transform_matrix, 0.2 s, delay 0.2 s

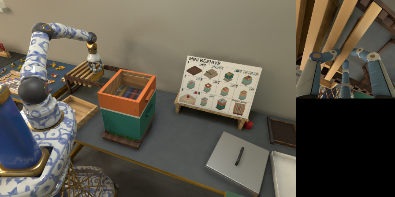R 622 -112 176, 2 5 -100, -38 -93 -5, 28, tips 0 -23 147, 19 11 147, -19 11 147. Base. Camera -601 -478 884, 78 -1 -62, -1 -100 0
matrix: 0.926 -0.376 0.024 0.622 -0.377 -0.925 0.047 -0.112 0.005 -0.053 -0.999 0.176; gripper: 0.028; thumb: 0.000 -0.023 0.147; index: 0.019 0.011 0.147; middle: -0.019 0.011 0.147
base: 0.000 0.000 0.000

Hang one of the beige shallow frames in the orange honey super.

matrix: 0.926 -0.376 0.024 0.622 -0.377 -0.925 0.047 -0.112 0.005 -0.052 -0.999 0.178; gripper: 0.015; thumb: 0.000 -0.016 0.144; index: 0.011 0.006 0.143; middle: -0.011 0.006 0.143
